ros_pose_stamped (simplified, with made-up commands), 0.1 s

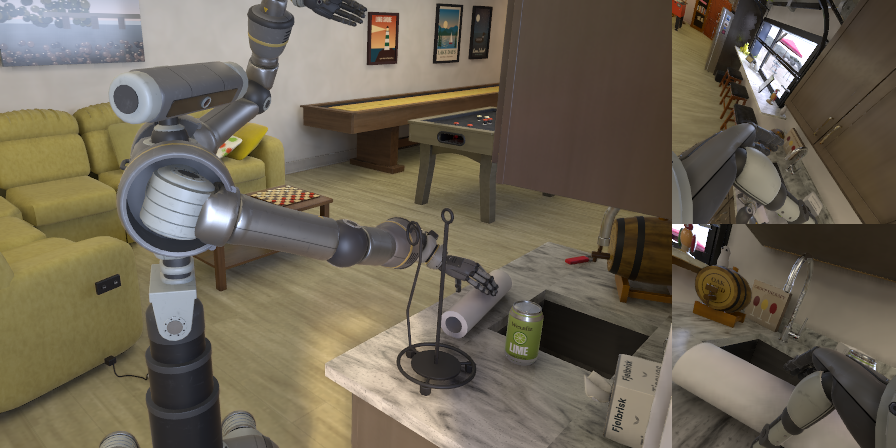R 749 -27 60, 49 -3 -87, 57 -75 34, 81, tips 13 -10 103, 17 88 105, 3 90 105, -11 90 102, -23 86 87. L 465 184 713, 22 -93 -29, -94 -28 17, 81, tips 13 10 103, 18 -89 104, 3 -89 105, -11 -90 102, -24 -88 86. Camera 74 -1118 664, 26 91 -33, 96 -27 1
right_pose: {position: {x: 0.7493, y: -0.0272, z: 0.0600}, orientation: {x: 0.905, y: 0.342, z: 0.233, w: 0.102}}
right_gripper: {position: 0.0806}
right_thumb: {thumb_x: 0.0126, thumb_y: -0.0104, thumb_z: 0.1033}
right_index: {index_x: 0.0174, index_y: 0.0877, index_z: 0.1047}
right_middle: {middle_x: 0.0029, middle_y: 0.0896, middle_z: 0.1055}
right_ring: {ring_x: -0.0106, ring_y: 0.0901, ring_z: 0.1021}
right_little: {little_x: -0.0227, little_y: 0.0857, little_z: 0.0869}
left_pose: {position: {x: 0.4654, y: 0.1836, z: 0.7131}, orientation: {x: 0.675, y: -0.438, z: 0.431, w: 0.409}}
left_gripper: {position: 0.0806}
left_thumb: {thumb_x: 0.0126, thumb_y: 0.0103, thumb_z: 0.1033}
left_index: {index_x: 0.0178, index_y: -0.0890, index_z: 0.1043}
left_middle: {middle_x: 0.0033, middle_y: -0.0895, middle_z: 0.1053}
left_ring: {ring_x: -0.0106, ring_y: -0.0901, ring_z: 0.1021}
left_little: {little_x: -0.0236, little_y: -0.0879, little_z: 0.0857}

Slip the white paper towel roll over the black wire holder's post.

right_pose: {position: {x: 0.7517, y: -0.0361, z: 0.0420}, orientation: {x: 0.905, y: 0.342, z: 0.233, w: 0.102}}
right_thumb: {thumb_x: 0.0127, thumb_y: -0.0108, thumb_z: 0.1038}
right_index: {index_x: 0.0174, index_y: 0.0892, index_z: 0.1046}
right_middle: {middle_x: 0.0030, middle_y: 0.0890, middle_z: 0.1054}
right_little: {little_x: -0.0233, little_y: 0.0875, little_z: 0.0859}
left_pose: {position: {x: 0.4654, y: 0.1836, z: 0.7132}, orientation: {x: 0.674, y: -0.438, z: 0.431, w: 0.409}}
